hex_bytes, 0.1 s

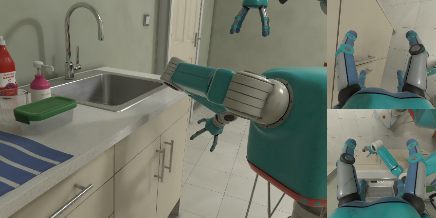R 301 35 965, 0 100 0, -93 0 -35, 126, tips 0 -73 123, 72 0 123, 0 72 123, -72 0 123. L 222 505 1126, -26 78 57, 89 -2 45, 126, tips 0 71 123, 71 0 123, 0 -71 123, -71 0 123. Camera 1238, 2 33 94, 100 -6 0

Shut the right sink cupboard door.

done
